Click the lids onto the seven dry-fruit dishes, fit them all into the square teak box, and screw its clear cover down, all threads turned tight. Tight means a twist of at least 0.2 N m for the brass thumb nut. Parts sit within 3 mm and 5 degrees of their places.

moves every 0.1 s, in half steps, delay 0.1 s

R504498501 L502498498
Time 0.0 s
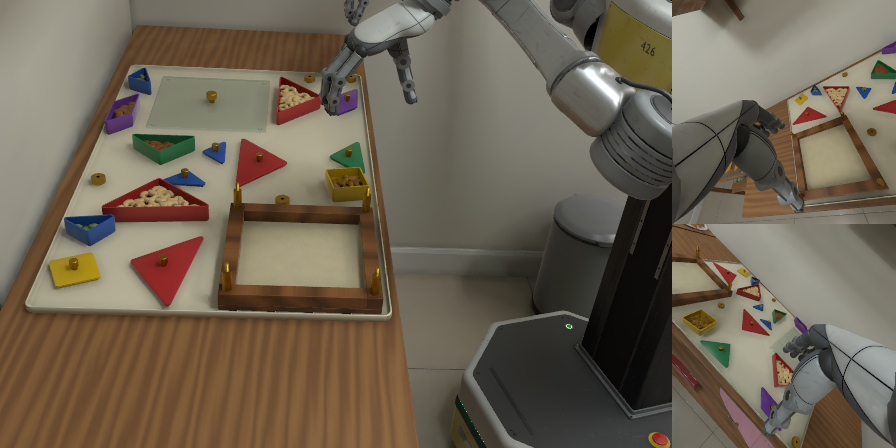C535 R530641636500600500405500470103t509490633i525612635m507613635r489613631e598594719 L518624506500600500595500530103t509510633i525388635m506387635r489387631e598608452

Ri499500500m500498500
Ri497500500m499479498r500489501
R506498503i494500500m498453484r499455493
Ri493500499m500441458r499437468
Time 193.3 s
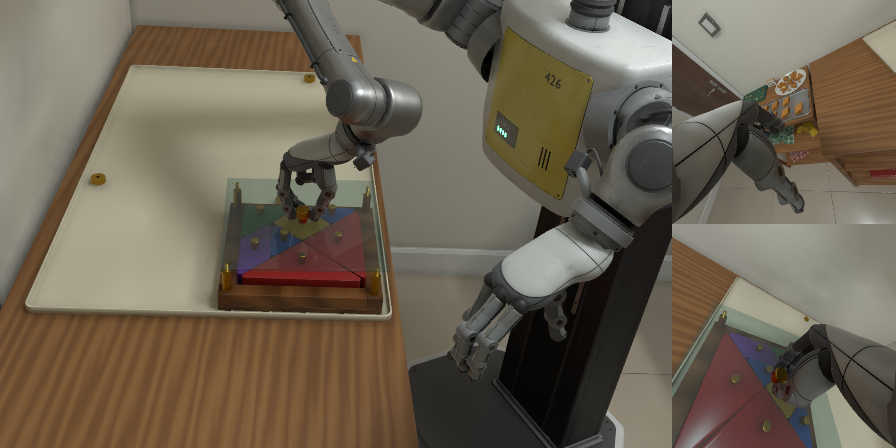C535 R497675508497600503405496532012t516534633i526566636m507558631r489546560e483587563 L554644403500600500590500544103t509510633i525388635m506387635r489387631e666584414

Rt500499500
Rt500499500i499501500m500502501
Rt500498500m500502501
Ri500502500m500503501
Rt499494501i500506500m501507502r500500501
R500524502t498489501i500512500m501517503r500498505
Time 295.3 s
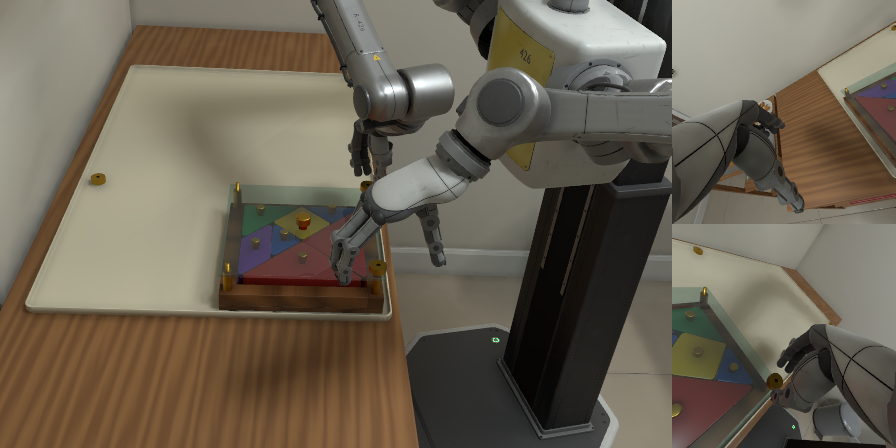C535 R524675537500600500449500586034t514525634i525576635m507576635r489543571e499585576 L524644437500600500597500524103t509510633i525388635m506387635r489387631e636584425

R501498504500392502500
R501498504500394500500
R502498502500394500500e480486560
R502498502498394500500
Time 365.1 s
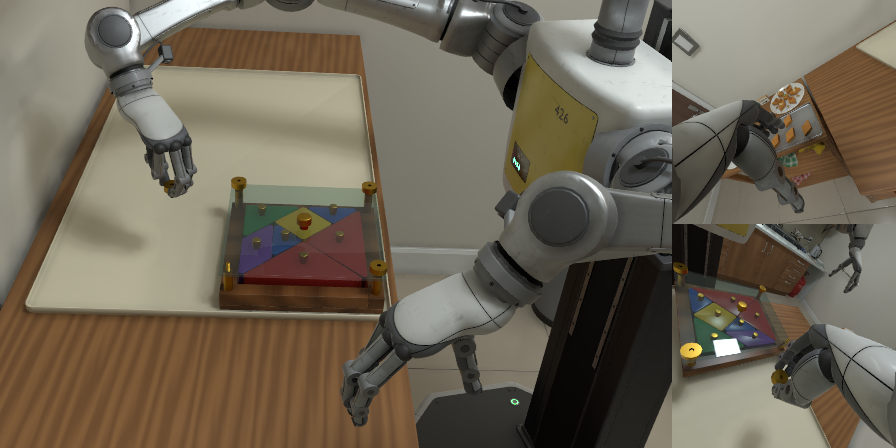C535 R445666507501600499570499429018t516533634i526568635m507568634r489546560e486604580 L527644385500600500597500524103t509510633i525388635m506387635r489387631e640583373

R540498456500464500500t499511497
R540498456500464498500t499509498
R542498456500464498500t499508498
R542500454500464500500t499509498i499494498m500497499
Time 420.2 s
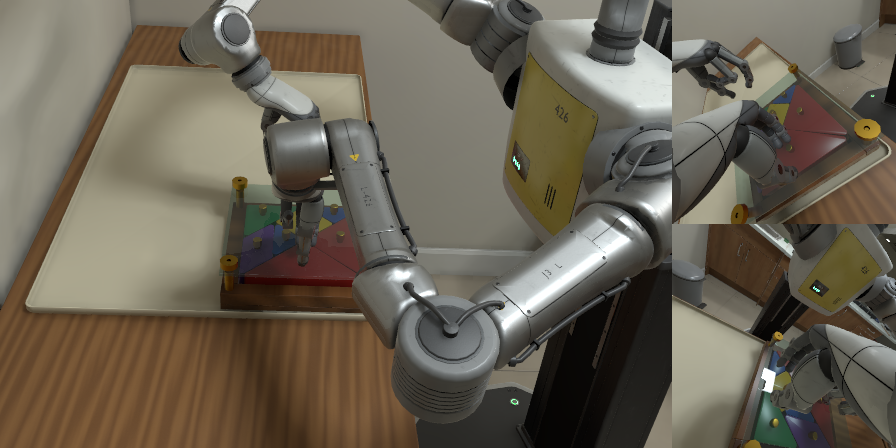C535 R492667535500600500599500488038t514524634i525578635m507578635r489543571e499590608 L498679488500600490499490401038t514476635i525422636m507423635r489457571e536641393

R581500501500462498500
R583504501500460498500
R583506501500460498500
R579512503502464498500
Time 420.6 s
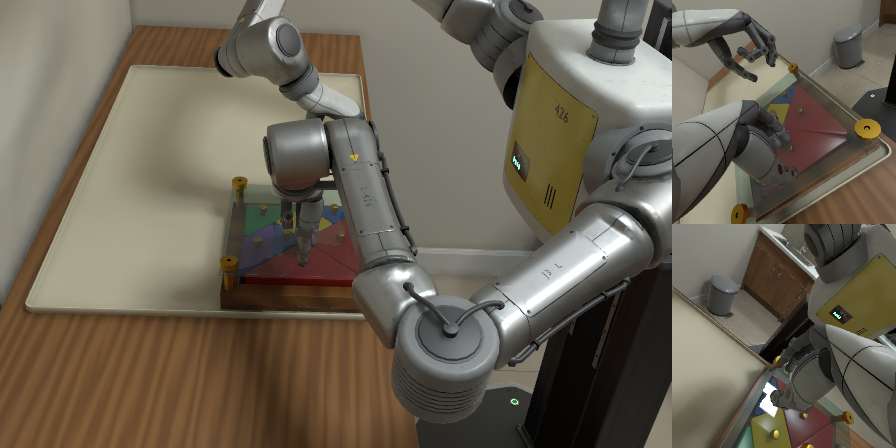C535 R510667536500600500598500517038t514524634i525578635m507578635r489543571e499588605 L498679488500600490499490401038t514476635i526422636m507423635r489457571e536641393

R571518501502468498500e487496469 Li500493501
R555524501500474498500 Li500493500
R532526501500484498500
R514520500
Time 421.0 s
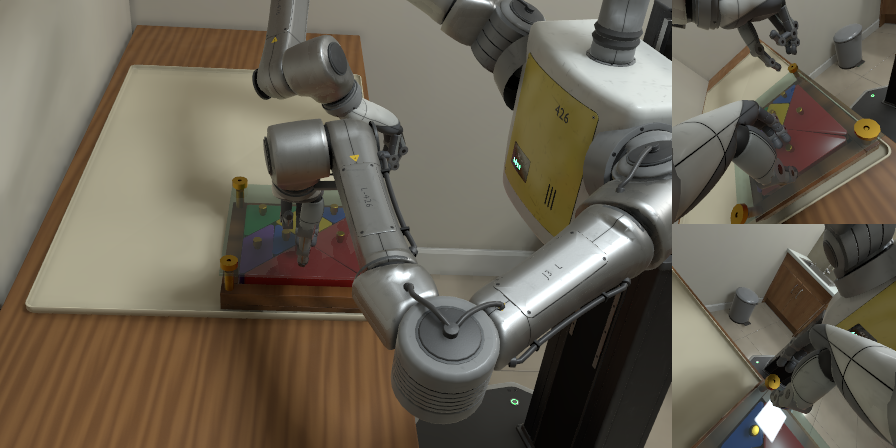C535 R523672536500600501592499539038t514524634i525578635m507578635r489543571e496587599 L498679488500600490499490401038t514476635i525421635m507423635r489457571e536642393

Li501494501m500499500
R502502500
Li501495502
hold
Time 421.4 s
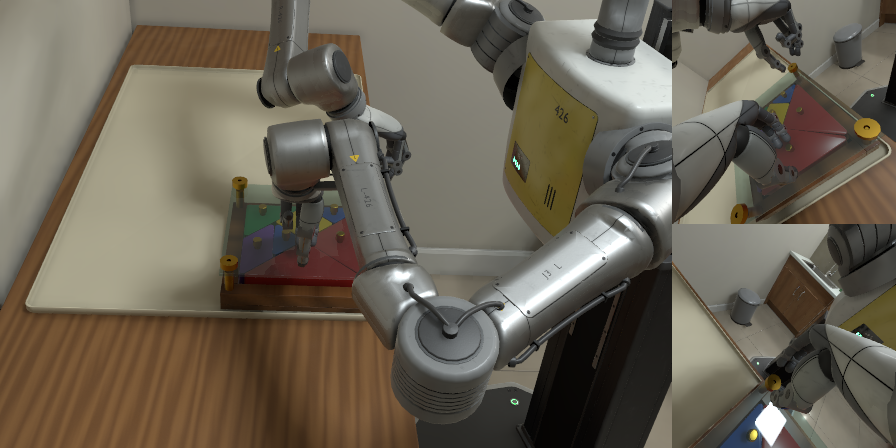C535 R524674536501600501592499539038t514524634i525578635m507578635r489543571e495589598 L498679488500599490499490401038t514476635i526421635m507423635r489457571e536642393

hold
R502510500
R502522500t500502500i500498500m500498500 Li500495501
R502524500t501505500i500495500m500495500
R504520501t501508500i500491500m500492500
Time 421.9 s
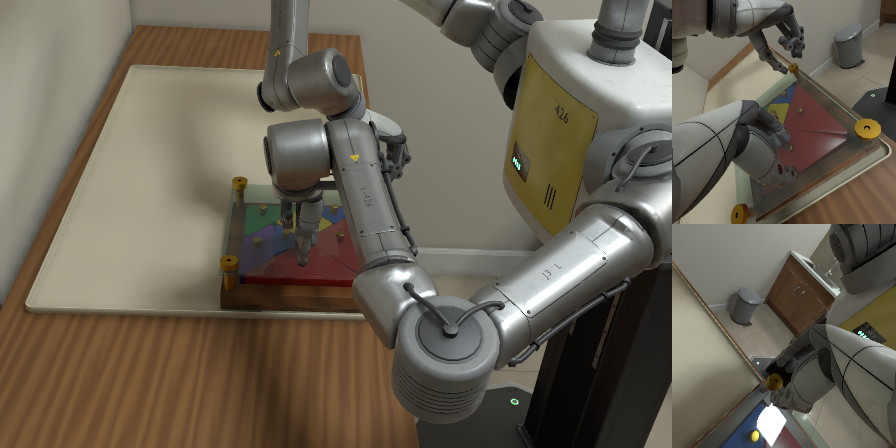C535 R525676536501600501592499539037t514524634i525578635m507577635r489543571e494590597 L498679488500600490499490401038t514476635i526422635m507422635r489457571e536642393

R504512501t502510500i500490500m500490500
Rt500503499i500498499m500499499
Rt501517495i499495498m500495497r500500498
Rt504533486i498488494m499489493r500500497
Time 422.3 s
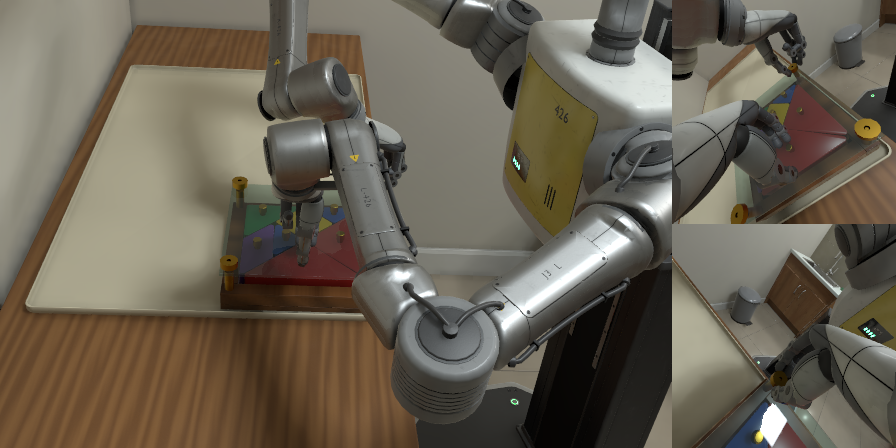C535 R525679536501600501592499539022t515529635i525568635m507568635r489543571e494592597 L498679488500600490499490401038t514476635i526422635m507422635r489457571e536642393

Rt506544478i497481492m499482491
R504498503t505542479m499486493r500500497
Rt505543478i497480492m500484493r500500497
R504498503500502500500t505542478i498479492 Li500496501
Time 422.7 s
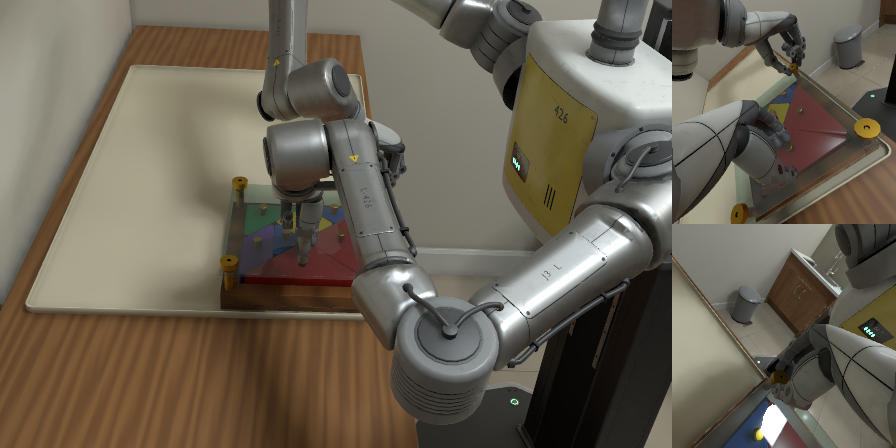C535 R524679536501600501592499539016t516533633i524567634m506565632r489543568e493592597 L498679488500600490499490400038t514476635i526421635m507422635r489457571e536642393

R504498503500516500500t505542478r500501497
R503498505500532500500t505542478r500501497 Li500497502
R503498505500548500500t505542479i497480492
R503498505500558500500t505541480i497481493m499485493r500501497
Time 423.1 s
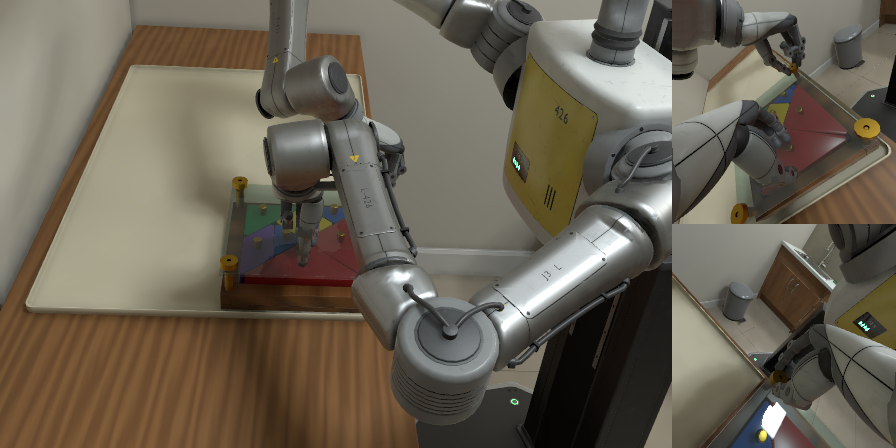C535 R525679536501600500596499528016t516533633i526566634m507565633r489544564e495593600 L498679488500600490499490400038t514476635i526421635m507422635r489457571e536642393

R503498505500564500500t504539481i497482493m499486493e530500562
R503498505500564500500t504538482i497483494m499486494r500501498
R503498505500564500500t504537483i496484494m499487494r500502499 Li500496500
R505498505500566500500t504536484i496485494
